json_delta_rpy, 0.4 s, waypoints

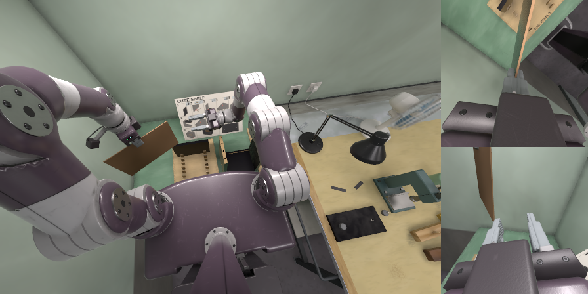R 445 46 1173, -7 100 -1, 96 7 27, 44. L 320 243 1297, 1 1 -100, -87 -50 -1, 3. Base. Camera 2 -10 1840, 41 -8 -91, -18 -98 0

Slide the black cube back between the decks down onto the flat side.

{"right": {"position": {"x": -35.3, "y": 37.3, "z": -19.4}, "rotation": {"roll": -0.4, "pitch": 15.0, "yaw": 25.4}}, "left": {"position": {"x": -0.2, "y": 0.0, "z": 0.3}, "grip": 0.00}, "base": {"forward": 0.0, "left": 0.1, "turn_left": 0.0}}
